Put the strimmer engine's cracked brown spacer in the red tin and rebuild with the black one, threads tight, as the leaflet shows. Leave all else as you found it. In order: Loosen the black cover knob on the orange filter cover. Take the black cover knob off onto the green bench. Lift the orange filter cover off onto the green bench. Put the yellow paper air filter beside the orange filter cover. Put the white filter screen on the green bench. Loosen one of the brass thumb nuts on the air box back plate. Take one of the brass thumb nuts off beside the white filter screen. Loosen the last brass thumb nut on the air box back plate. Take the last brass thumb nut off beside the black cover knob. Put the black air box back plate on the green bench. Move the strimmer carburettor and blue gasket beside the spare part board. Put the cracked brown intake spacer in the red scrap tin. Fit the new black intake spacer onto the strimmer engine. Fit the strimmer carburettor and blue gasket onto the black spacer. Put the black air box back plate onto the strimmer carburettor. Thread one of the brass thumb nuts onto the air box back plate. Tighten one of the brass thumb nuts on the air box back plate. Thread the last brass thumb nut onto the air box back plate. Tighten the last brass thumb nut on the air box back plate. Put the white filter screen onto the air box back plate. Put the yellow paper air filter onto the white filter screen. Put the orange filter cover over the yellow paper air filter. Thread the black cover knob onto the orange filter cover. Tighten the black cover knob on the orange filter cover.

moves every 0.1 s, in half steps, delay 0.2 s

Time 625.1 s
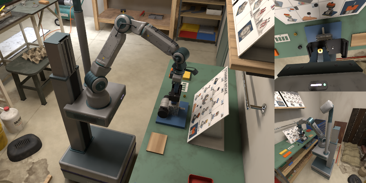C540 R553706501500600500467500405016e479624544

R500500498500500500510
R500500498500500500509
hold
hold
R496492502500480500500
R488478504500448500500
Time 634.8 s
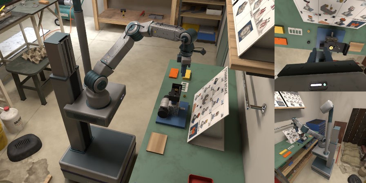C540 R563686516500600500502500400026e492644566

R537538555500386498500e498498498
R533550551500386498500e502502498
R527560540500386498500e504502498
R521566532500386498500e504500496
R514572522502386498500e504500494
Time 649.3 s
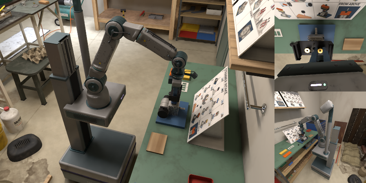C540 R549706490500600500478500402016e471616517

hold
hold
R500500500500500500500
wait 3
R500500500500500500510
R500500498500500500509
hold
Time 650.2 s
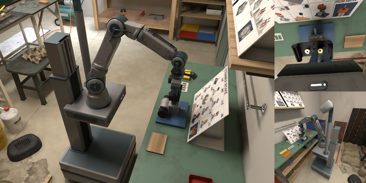C540 R549706490501600500472500404016e472617521

R500500500
R498496502500494500500
R490484502500464500500
R484472502500432500500
R488476502500404500500
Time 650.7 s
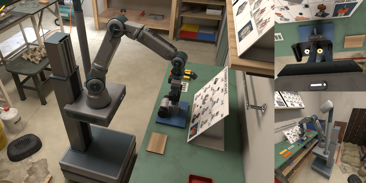C540 R549706490500600500476500403025e471616521

R496490502500388500500
R502500500500382500500
R500500500500382500500
R500498500500382498500
R500500500500382498500
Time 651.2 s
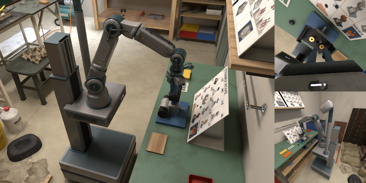C540 R547702491500600500555500417025e468615518

R500500498500382500500
R500500500500382500500
R500500500500380500500
R498500500500380500500
R500500500500382500500
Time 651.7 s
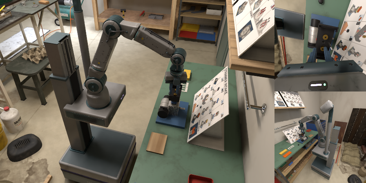C540 R547702491500600500598500521025e467615515

R500500500500382500500
R500500500500380500500
R500500500500380500500
R500500500500382500500
R500500500500382500500
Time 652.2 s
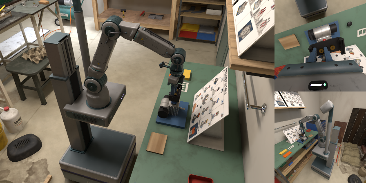C540 R547702491500600500537500593025e466615513

R500500500500382500500
R500500500500382500500
R500500500500380500500
R500500498500380500500
R500500498502382498500
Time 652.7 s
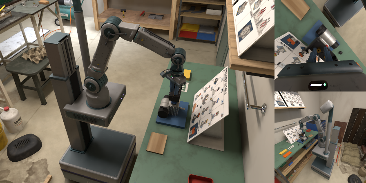C540 R547702491500600500435500576025e466615510

R500500500502382498500
R500500500500382500500
R500500500498382500500
R500500500500380500500
R500502500500382500500
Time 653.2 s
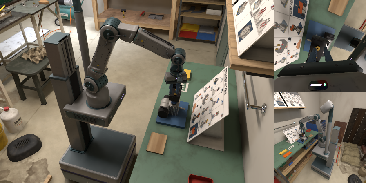C540 R547702490500600500406500466025e465616506

R508514498500396500500
R514526496500416500500
R512522496502450500500
hold
R500500500500498498500
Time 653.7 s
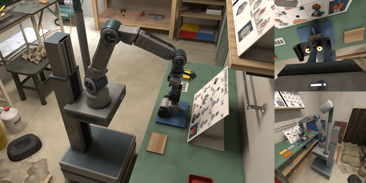C540 R549705490500600500465500406025e467617502

hold
hold
R500500500500500500487
hold
hold
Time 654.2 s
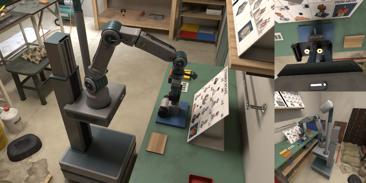C540 R549706490500600500472500404025e467617501

hold
R498500498500506500500
R498500498500534500495
R498500498500568502500
R498500498500596502500
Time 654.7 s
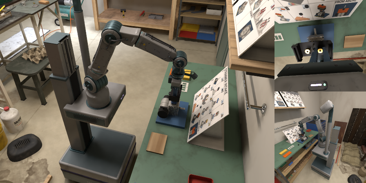C540 R549706490501600500469501405016e467617502

R498500498500612502500
R498500498500618500500
R498500498500620502500
R498500496500620502500
R498500496500620502500
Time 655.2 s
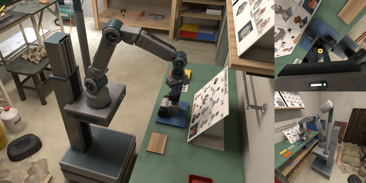C540 R550706490500600501402501478016e468617506

R498500496498620502500
R498500496500622502500
R498500496500622502500
R496500498500620502500
R496500498500620502500
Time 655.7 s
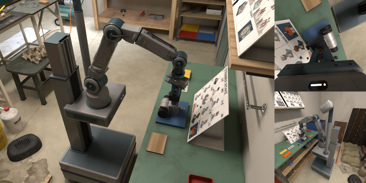C540 R550706490501600501428500569016e469617509

R496500498500622502500
R496500498500622502500
R496500498500620502500
R496500498502620502500
R496500498502620502500
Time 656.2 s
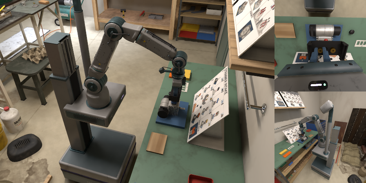C540 R550706490501600500528500596016e469616512

R496500498502620502500
R498500498500620502500
R498500498500622502500
R498500498500622502500
R498500500500620502500
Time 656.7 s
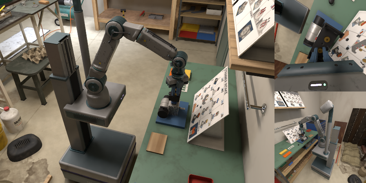C540 R550706490500600500598500520016e470617516

R498500500500620502500
R498500500500620502500
R498500500500618500500
R500500498500618500500
R500500498500616502500
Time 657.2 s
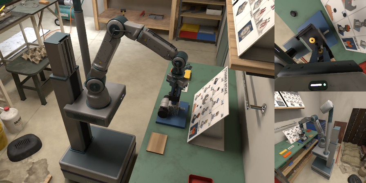C540 R549706490500600500562500421016e472617519

R500500498500606502500
R500500498500586500500
R500500498500550500500
R500500498500518500500
hold
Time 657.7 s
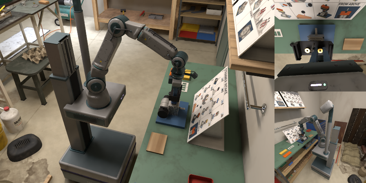C540 R549706490500600500474500404016e473618524

hold
R500500498500500500510
R500500498500500500509
hold
R500498502500498500500
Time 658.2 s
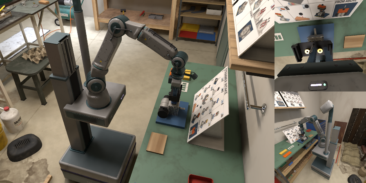C540 R549706490500600500472500404025e473618524

R498496502500492500500
R492484502500466500500
R486474504500434500500
R488480504500406500500
R496492500500388500500
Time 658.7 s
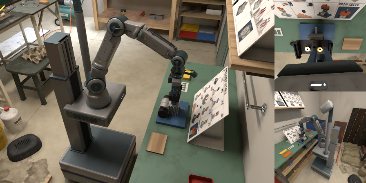C540 R548703490500600500496500400025e470616523

R500500500500382500500
R500500500500382498500
R500500500500382498500
R500500498500382500500
R500500500500380500500
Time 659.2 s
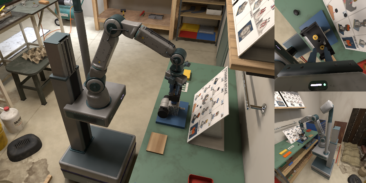C540 R547702491500600500585500448025e468615519

R500500500500380500500
R500500500500382500500
R500500500500382500500
R500498500500382500500
R498498500500380500500
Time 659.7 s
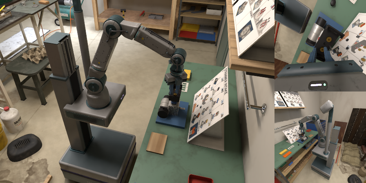C540 R547702491500600500586500551025e467615516

R500500500500380500500
R500502500502382500500
R500500500500382500500
R500500500500382500500
R500500500500382498500
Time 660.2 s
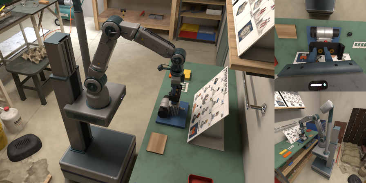C540 R547702491500600500505500600025e467615513

R500500498500380500500
R498500500500380500500
R500500500500382500500
R500500500500382498500
R500500500500382498500
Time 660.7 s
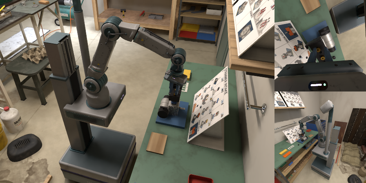C540 R547702491500600500414500550025e466615511

R500500500500382500500
R500500500500380500500
R500500500500380500500
R500502498500384500500
R508514496500396500500
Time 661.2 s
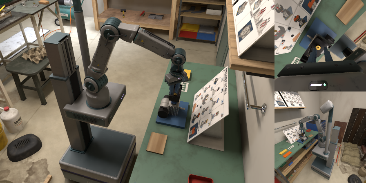C540 R547702491500600500416500446025e465615507

R514526496500414500500
R510522498500450500500
R504508498500482498500
hold
R500500500
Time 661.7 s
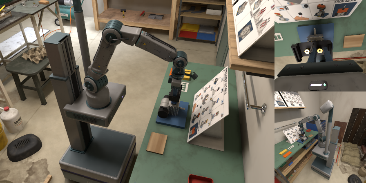C540 R549706490500600500472500404025e468617503

hold
hold
R500500500500500500487
hold
hold
hold
